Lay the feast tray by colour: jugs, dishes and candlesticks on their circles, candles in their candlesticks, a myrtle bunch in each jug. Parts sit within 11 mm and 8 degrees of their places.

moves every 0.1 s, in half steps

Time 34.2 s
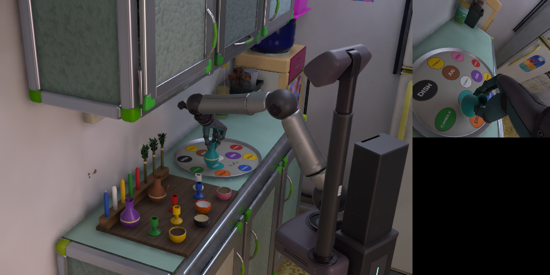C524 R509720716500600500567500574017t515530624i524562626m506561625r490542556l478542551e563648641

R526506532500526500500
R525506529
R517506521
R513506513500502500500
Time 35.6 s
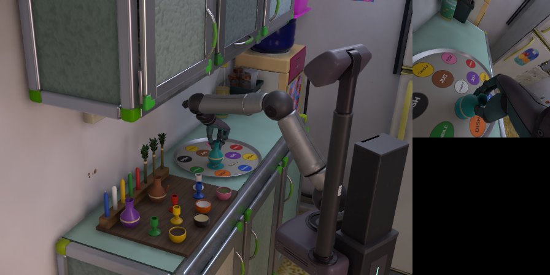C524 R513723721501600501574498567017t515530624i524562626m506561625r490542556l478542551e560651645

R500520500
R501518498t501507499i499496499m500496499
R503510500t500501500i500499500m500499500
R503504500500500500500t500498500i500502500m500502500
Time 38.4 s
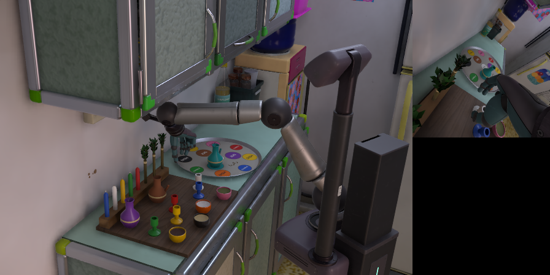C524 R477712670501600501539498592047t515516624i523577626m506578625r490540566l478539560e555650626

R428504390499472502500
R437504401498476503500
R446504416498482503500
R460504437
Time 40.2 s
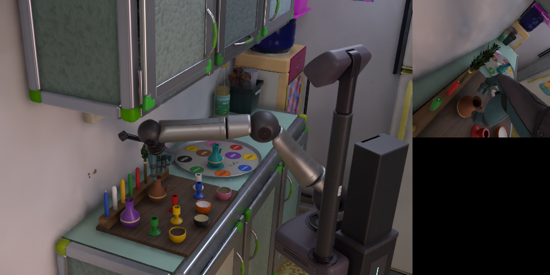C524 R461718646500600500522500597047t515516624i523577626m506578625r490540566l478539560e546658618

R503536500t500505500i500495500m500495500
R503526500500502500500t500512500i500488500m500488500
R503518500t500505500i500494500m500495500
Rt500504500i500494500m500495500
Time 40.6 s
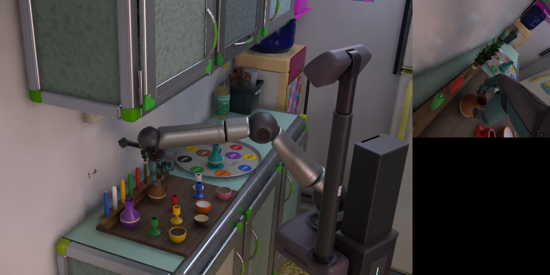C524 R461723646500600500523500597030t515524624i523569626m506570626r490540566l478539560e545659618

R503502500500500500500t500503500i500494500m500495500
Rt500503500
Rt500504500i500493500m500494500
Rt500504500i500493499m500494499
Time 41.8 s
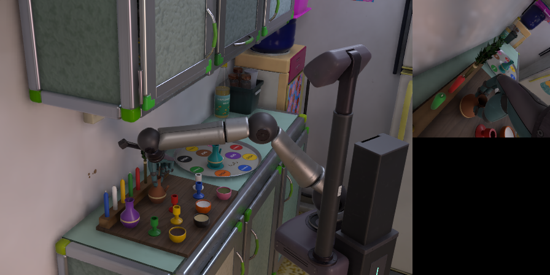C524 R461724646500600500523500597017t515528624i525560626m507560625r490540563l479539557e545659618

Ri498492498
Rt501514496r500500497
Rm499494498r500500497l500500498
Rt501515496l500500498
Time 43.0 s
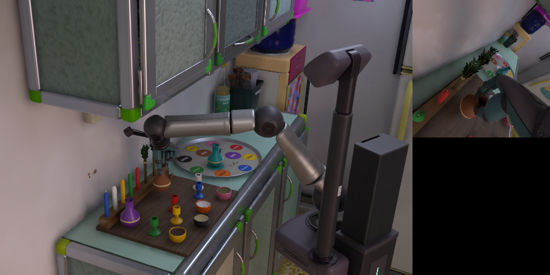C524 R465715655500600500518500598017t515528624i524560626m506560625r490542557l478541551e550655621

R554486620500472500500
R557496627500466500500
R557502629500464500500
R556506631500462500500
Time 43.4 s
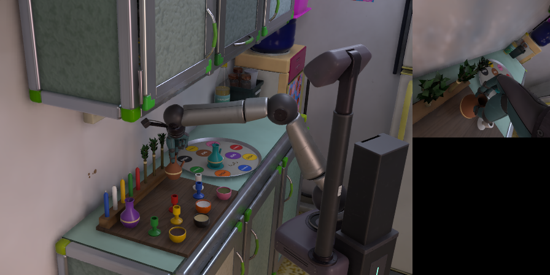C524 R474715677501600499499501600017t515528624i524560626m506560625r490542556l478542551e561647628

R554508630502460501500
R553510631500458503500
R552510630500458503500
R552510630500458500500
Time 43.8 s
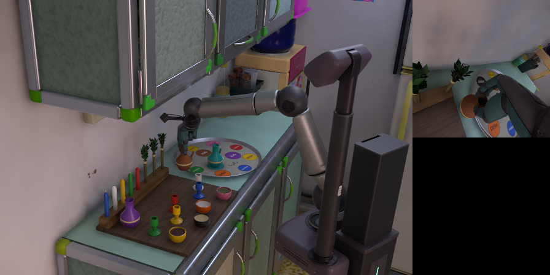C524 R482717699500600499475501597017t515528624i524560626m506560625r490542556l478542551e570643635

R552508630502458501500
R550508632502458501500
R552510633502460501500
R552510633500462500500
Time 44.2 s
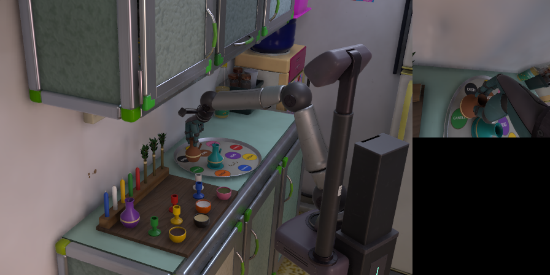C524 R491719721501600500453501588017t515528624i524560626m506560625r490542556l478542551e575643645

R552510630502464501500
R549510623502468501500
R546510611502474501500
R538508592500480500500
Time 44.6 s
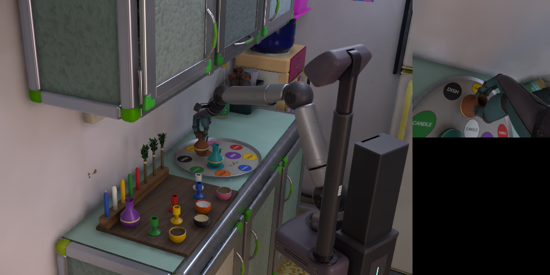C524 R498721741501600500438500578017t515528624i524560626m506560625r490542556l478542551e579647659

R529506570
R521506549500494500500
R513504530
R508502516502498501500
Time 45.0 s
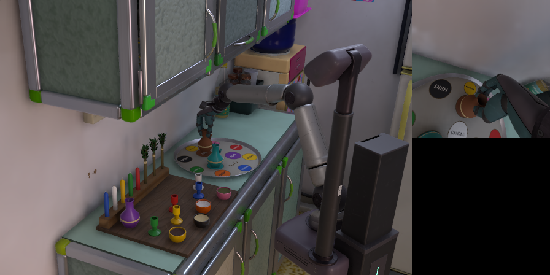C524 R502722749501600500435501576017t515528624i524560626m506560625r490542556l478542551e580651667

R504498505
hold
hold
R501498498
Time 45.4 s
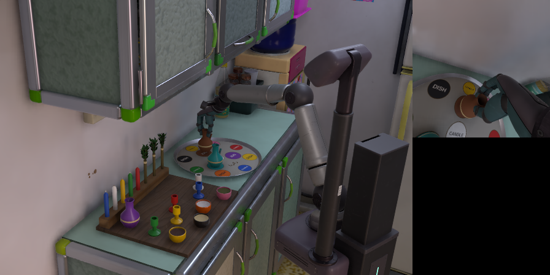C524 R502722750500600500434500575017t515528624i524560626m506560625r490542556l478542551e581651667

hold
hold
hold
R501502498499496502500t500515496m500495498r500501500
R497510498500486503500
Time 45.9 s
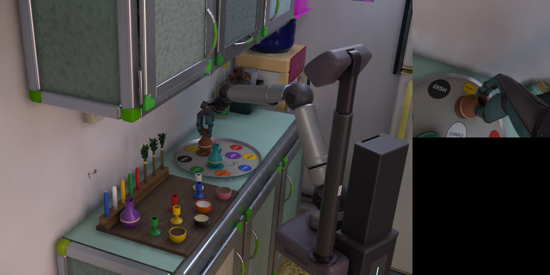C524 R502723750500600500434500575017t515528624i524560626m506560625r490542556l478542551e581651668

R496516499502482504500
R498520499
R500516500t500508498i499495499m500497499
R501510498t500501500i500499500m500499500
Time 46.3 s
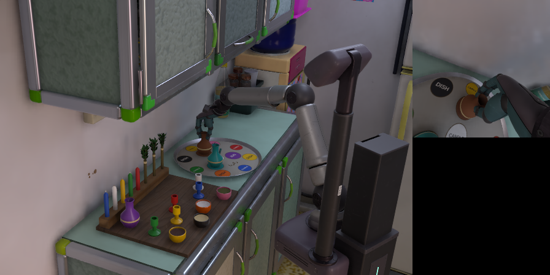C524 R501726750498600501428498570017t514528624i524560626m506561625r490543556l478542551e583652670

R501506498t500498500i500502500m500502500
Rt500496500i500504500m500504500
Rt501492499i501512499m500511499r500499502l500499501
Rt501486500i499517499m500516500r500497503l500499503
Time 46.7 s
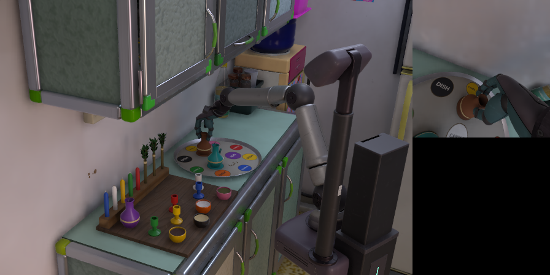C524 R501727750498600501428498570031t514522624i525568626m506568625r490542557l478542551e582652670

Rt501492500i499513499m500512500r500498506l501497504
Rt501497500i499506500r500500505l501498505
R503496500r500500504l501499503
R503486500
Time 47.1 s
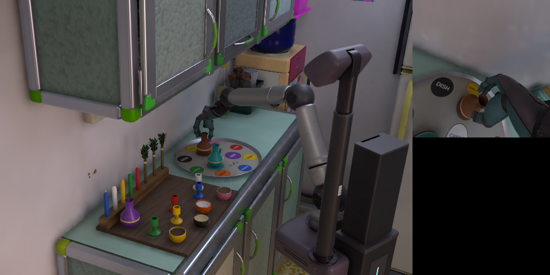C524 R501727750498600501428498570046t515516624i524577625m506577625r490541563l479539556e582652670

R501472498r500500502l500500502
R500452493r500500502
R497440480r500500502
R491434456r500500502l501500502
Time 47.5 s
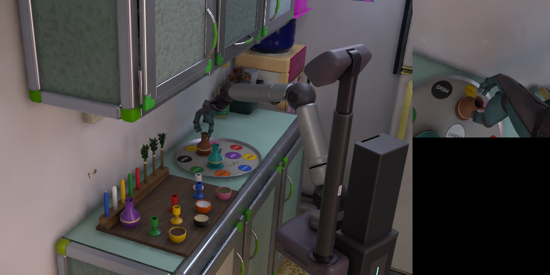C524 R500719748498600501428498570045t515516624i524577625m506577625r490541565l478539558e583651668

R483440427500502500500
R475454398500506500500
R470470378500508500500t500499500i500501500m500501500r500499500
R467484369500510500500
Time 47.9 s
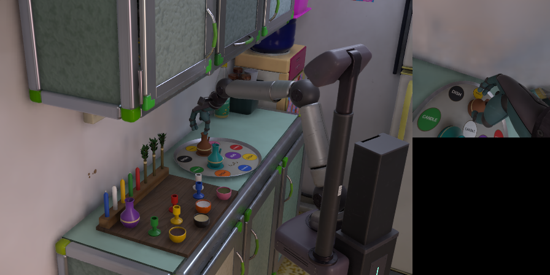C524 R496712732498600501431498572046t515516624i524577625m506577625r490540566l479539559e583645658

R466494363498510499500
R465500362498510499500
R463504364498512499500
R463504364500512500500
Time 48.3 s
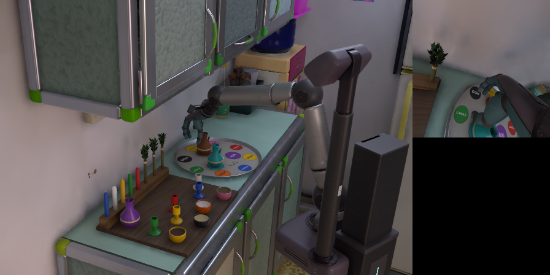C524 R489712709499600501435499576047t515516624i524578625m506578625r490540566l479539559e583640645

R461504364500512500500
R459504366500512500500
R457502366498514499500
R454500366498514499500
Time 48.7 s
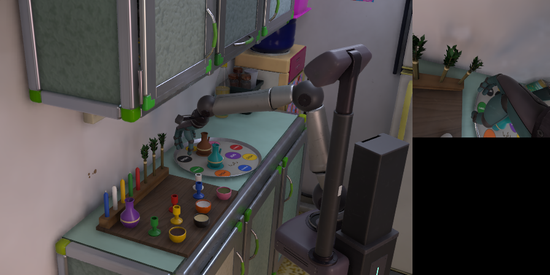C524 R482713686499600501441499581047t515516624i524578625m506578625r490540566l479539559e582639636

R452500368498514499500
R450500368500514500500
R448498370500514500500
R443498371500514500500
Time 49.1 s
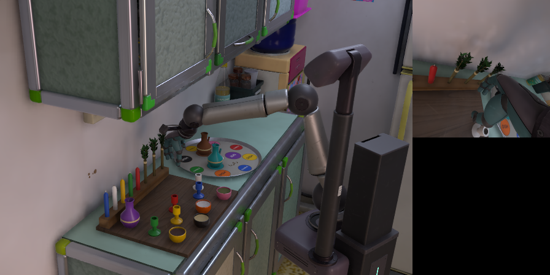C524 R473713664499600501448499585047t515516624i524578625m506578625r490540566l479539559e576640630

R442498372497512500500
R438498374497512500500
R438498374498512499500
R435496375500512500500
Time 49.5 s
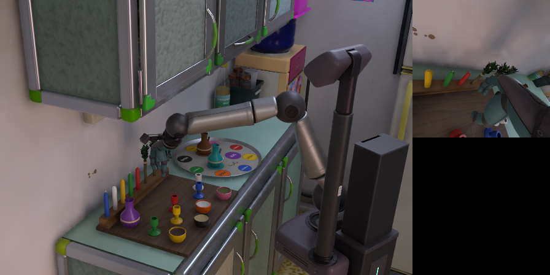C524 R462713643500600500454500589047t515516624i524578625m506578625r490540566l479539559e566644625

R435496375500512500500
R436496376500510500500
R437498379500510500500
R442500388500508500500
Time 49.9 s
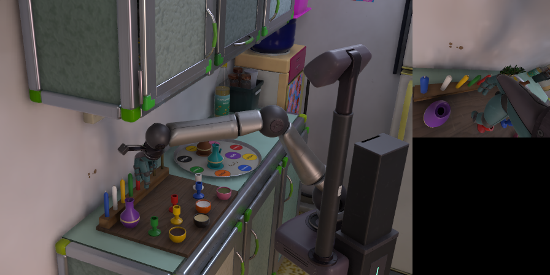C524 R450713622500600500460500592047t515516624i524578625m506578625r490540566l479539559e553653617

R450500401499506502500
R461500422499504502500
R471500443
R482500464
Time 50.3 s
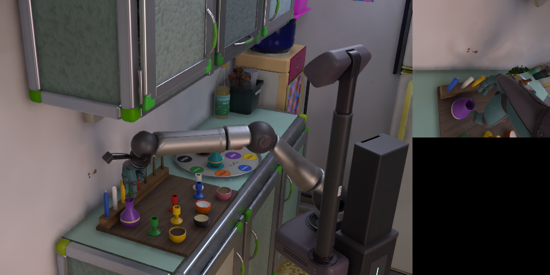C524 R443713609500600500463500593047t515516624i524578625m506578625r490540566l479539559e543663609

R491502478
hold
hold
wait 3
R503502500
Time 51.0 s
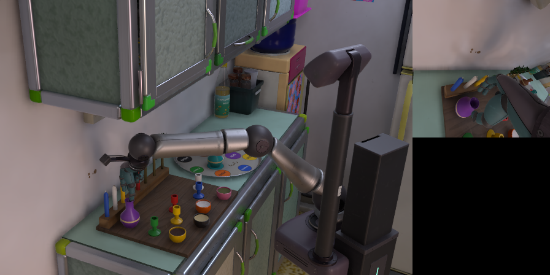C524 R442713608500600500462500593047t515516624i524578625m506578625r490540566l479539559e541665607

R504512498
R504524498501500498500
R506536499
R504542501
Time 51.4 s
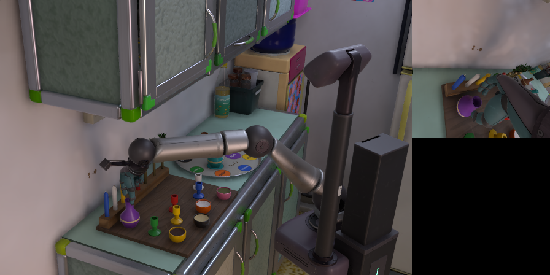C524 R442718608500600500463500593047t515516624i524578625m506578625r490540566l479539559e541666607

R503540500
R503532500t500511500i500489500m500489500
R503522500t500512500i500488500m500488500
R503514500t500504500i500494500m500495500
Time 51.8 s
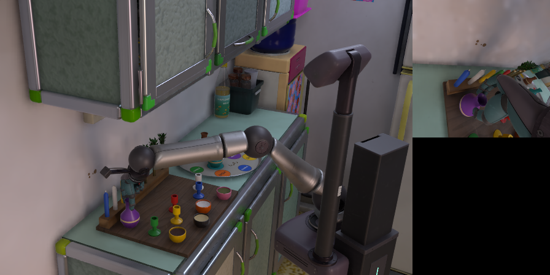C524 R442723608500600500462500593028t515525624i524568626m506568625r490540566l479539559e541666607

Rt500503500i500494500m500495500
R503500500t500502500i500494500m500495500
Rt500503500i500494500m500495500
Rt500504500i500494500m500495500
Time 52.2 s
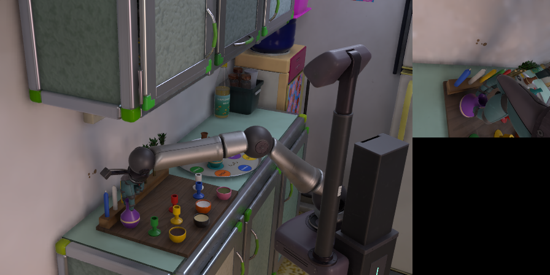C524 R442724608500600500462500593022t515526624i524563626m506564625r490540566l479539559e541666607

Rt500504500i500494500m500495500
Rt500499500i500499499m500495500
Rt500502500i499497499m500499499
Rt501508498i499495498m500497498r500500499l500500499
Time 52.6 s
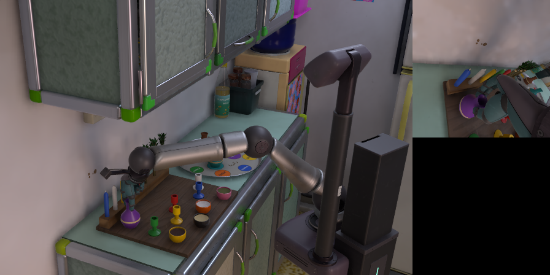C524 R442724608500600500462500593020t515525625i524561625m506561626r490540566l479539559e541666607

Rt501514497i499492498m500495497r500500497l500500497
hold
Rt501514497i498492498m499494498r500500497
Rr500500497l501501498
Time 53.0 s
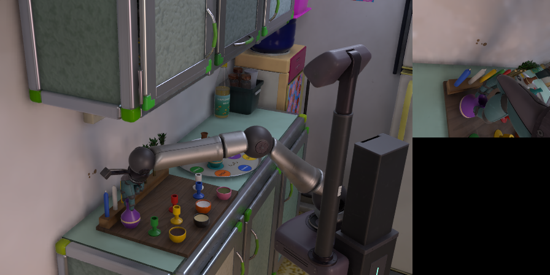C524 R442724607500600500462500593018t514527624i524559626m506561625r490540562l479539556e541666607

Rl501501498
Rt502514496r500500497l501501498
Rm500494497r500501497l500500498
Rt502515496i499492497l500500498
R504486501m500493497r500501497l500500498
